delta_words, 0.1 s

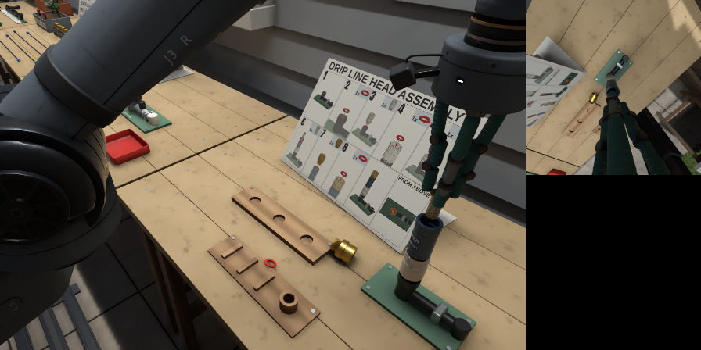R 244 308 383, -1 100 0, 55 1 -83, 24. Base. Camera 557, -1 59 81, 100 2 0

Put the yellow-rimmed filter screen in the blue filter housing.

R left 1 down 3 close 4 B500500500
